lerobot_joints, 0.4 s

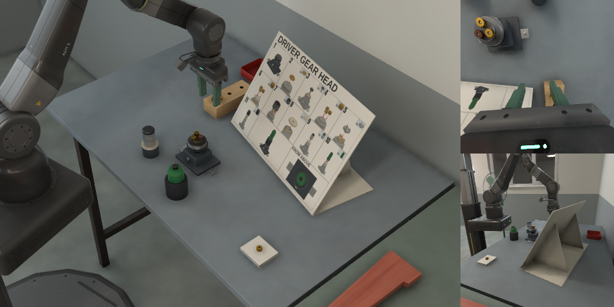R joints 14 48 79 0 52 2, 576 -193 893, 1 0 -100, 26 96 0, 50. Torso joints 470. Base. Camera -606 -1080 2022, 61 42 -67, 57 -82 0
{"j1.pos": 13.7, "j2.pos": 48.0, "j3.pos": 79.2, "j4.pos": -0.2, "j5.pos": 52.1, "j6.pos": 1.7, "grip.pos": 46, "t1.pos": 469.9, "forward.pos": 0.0, "left.pos": 0.0, "turn_left.pos": 0.0}

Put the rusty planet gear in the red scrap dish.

{"j1.pos": 21.3, "j2.pos": 40.1, "j3.pos": 92.3, "j4.pos": -0.2, "j5.pos": 47.2, "j6.pos": -5.9, "grip.pos": 46, "t1.pos": 469.9, "forward.pos": 0.1, "left.pos": 0.1, "turn_left.pos": 0.0}
